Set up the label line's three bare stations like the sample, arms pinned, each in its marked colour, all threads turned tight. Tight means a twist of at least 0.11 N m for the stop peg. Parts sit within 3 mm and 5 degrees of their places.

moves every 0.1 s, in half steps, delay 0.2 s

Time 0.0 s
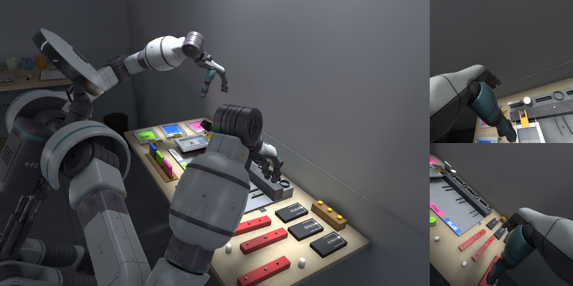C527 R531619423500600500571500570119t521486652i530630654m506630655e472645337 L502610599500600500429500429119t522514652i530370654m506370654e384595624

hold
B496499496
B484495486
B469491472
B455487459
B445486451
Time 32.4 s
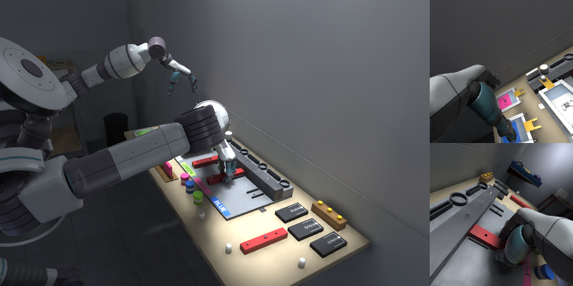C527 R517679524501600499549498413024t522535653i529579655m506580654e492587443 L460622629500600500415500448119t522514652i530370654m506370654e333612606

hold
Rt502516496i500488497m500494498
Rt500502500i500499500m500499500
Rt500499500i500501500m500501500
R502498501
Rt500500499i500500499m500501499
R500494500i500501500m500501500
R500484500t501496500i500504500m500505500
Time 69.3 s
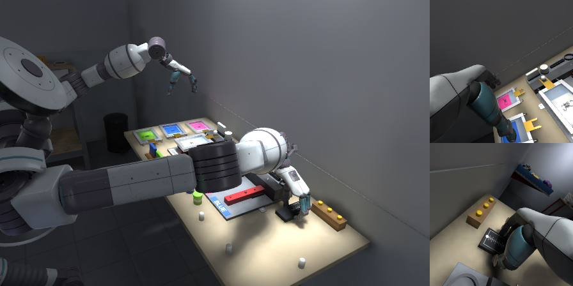C527 R579680475501600500550500414052t522521653i530594654m506594654e503593407 L460622629500600500415500448119t522514652i530370654m506370654e332612606

R425422523
R403452529
R392476533
R388496535e492476501
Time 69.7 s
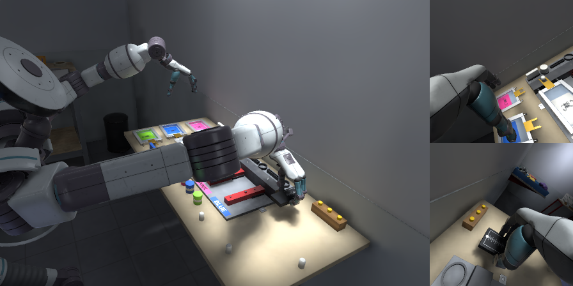C527 R573666476501600500550500414052t521521653i530594654m506594654e500583404 L460622629500600500415500448119t522514652i530370654m506370654e332612606

R385510535e494484508
R385518535e496492515
R389526534e497496520
R409532526
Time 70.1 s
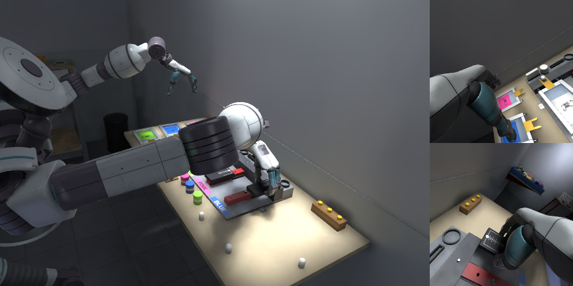C527 R548661484502600500550499414052t521521653i530594654m506594654e499577403 L460622629500600500415500448119t522514652i530370654m506370654e332612606

R441538518
R471534508
R492520504
hold
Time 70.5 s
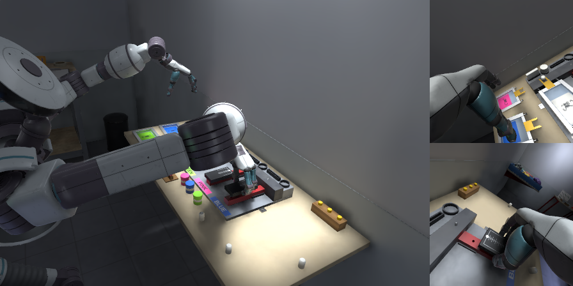C527 R530667489502600500550499414052t521521653i530594654m506594654e499578407 L460622629500600500415500448119t522514652i530370654m506370654e332612606

hold
hold
hold
hold
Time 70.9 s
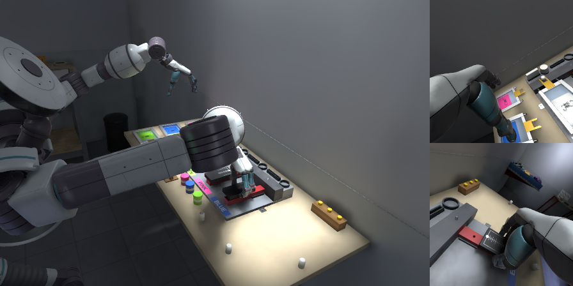C527 R529669490501600500550500414052t521521653i530594654m506594654e499579407 L460622629500600500415500448119t522514652i530370654m506370654e332612606

hold
R497504500502500501500
R497508500
R497512500500498503500
R500512500
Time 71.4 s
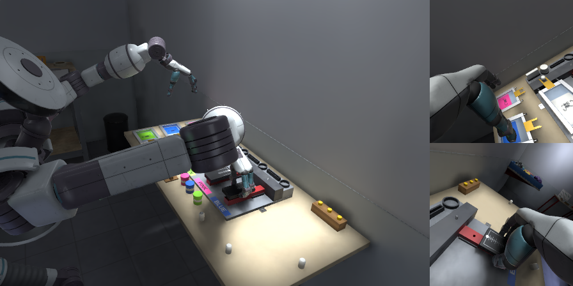C527 R529670490500600500550500414052t521521653i530594654m506594654e499579407 L460622629500600500415500448119t522514652i530370654m506370654e332612606

R500512500
R500510500
R500510500
R500500500
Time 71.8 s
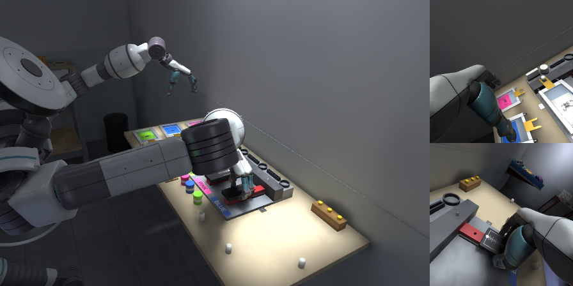C527 R529673490499600500551501414052t521521653i530594654m506594654e500581407 L460622629500600500415500448119t522514652i530370654m506370654e332612606

hold
hold
hold
hold
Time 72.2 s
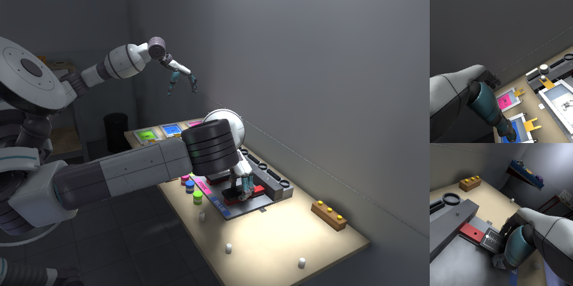C527 R529673490499600500551501414052t521522653i529594654m506594654e500581407 L460622629500600500415500448119t522514652i530370654m506370654e332612606

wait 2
R500496500500500497500
R500496500498500496500
R500502500
R500508500
R500512500
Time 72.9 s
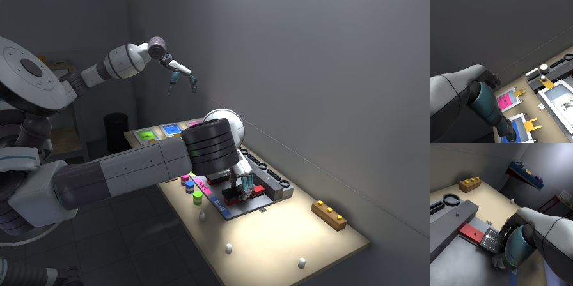C527 R529672490500600500551500414052t521522653i529594654m506594654e500581408 L460622629500600500415500448119t522514652i530370654m506370654e332612606

R500508500
R500506500
Rt500524495i500484497
hold
